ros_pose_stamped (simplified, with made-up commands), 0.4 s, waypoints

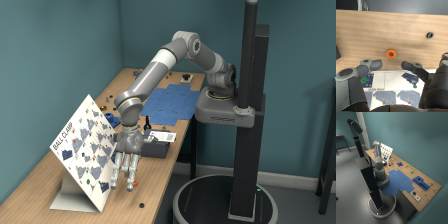R 318 640 68, 0 0 -100, -1 100 0, 46, tips 0 -36 158, 30 125 157, 0 34 160, -30 125 157. Base. Camera -110 1823 953, 21 -87 -45, -97 -23 -1
pose: {position: {x: 0.3183, y: 0.6401, z: 0.0685}, orientation: {x: -0.005, y: 1.000, z: -0.002, w: 0.001}}
gripper: {position: 0.0461}
thumb: {thumb_x: 0.0000, thumb_y: -0.0358, thumb_z: 0.1582}
index: {index_x: 0.0303, index_y: 0.1251, index_z: 0.1565}
middle: {middle_x: 0.0000, middle_y: 0.0335, middle_z: 0.1600}
ring: {ring_x: -0.0303, ring_y: 0.1251, ring_z: 0.1565}
base: {forward: 0.0000, left: 0.0000, turn_left: 0.000}

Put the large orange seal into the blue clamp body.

pose: {position: {x: 0.3189, y: 0.6389, z: 0.0102}, orientation: {x: -0.004, y: 1.000, z: 0.001, w: 0.001}}
gripper: {position: 0.0465}
thumb: {thumb_x: 0.0000, thumb_y: -0.0365, thumb_z: 0.1583}
index: {index_x: 0.0303, index_y: 0.1248, index_z: 0.1564}
middle: {middle_x: 0.0000, middle_y: 0.0338, middle_z: 0.1597}
ring: {ring_x: -0.0303, ring_y: 0.1248, ring_z: 0.1564}
